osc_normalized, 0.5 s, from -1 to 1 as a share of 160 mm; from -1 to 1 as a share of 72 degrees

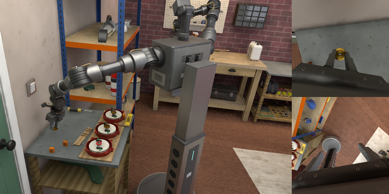R 411 -342 452, 0 0 -100, 0 -100 0, 110. L 399 699 82, 24 11 -97, 40 -91 -1, 28. Base. Camera -910 1109 949, 67 -60 -44, -63 -77 7

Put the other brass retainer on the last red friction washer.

[0.000, 0.000, 0.000, 0.000, 0.000, 0.000, -1.00, -0.644, -0.386, 0.120, -0.003, -0.004, 0.066, 0.65, 0.000, 0.000, 0.000]
